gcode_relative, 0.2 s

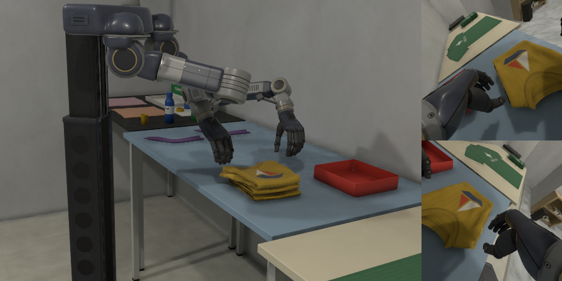R 333 19 108, 10 9 -99, 67 -74 0, 36, tips 15 21 124, 21 72 126, 4 73 125, -12 73 121, -28 75 109. L 538 160 107, -12 -8 -99, -51 86 0, 38, tips 32 -29 125, 22 -84 126, 4 -78 127, -12 -76 122, -28 -75 109. Base. Camera 480 -1511 564, -12 96 -25, 99 13 2

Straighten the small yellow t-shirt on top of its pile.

T1 G91 G1 X0.0 Y0.0 Z0.0 A0.0 B0.0 C0.0 S36.3
T2 G91 G1 X0.0 Y0.0 Z0.0 A0.0 B0.0 C0.0 S40.5
T2 M100 (thumb) 13.0 -40.5 -29.8
T2 M100 (index) 3.1 -33.3 -18.7
T2 M100 (middle) -0.1 -46.5 -15.4
T2 M100 (ring) -2.7 -41.1 -12.2
T2 M100 (little) -7.3 -26.6 -10.0
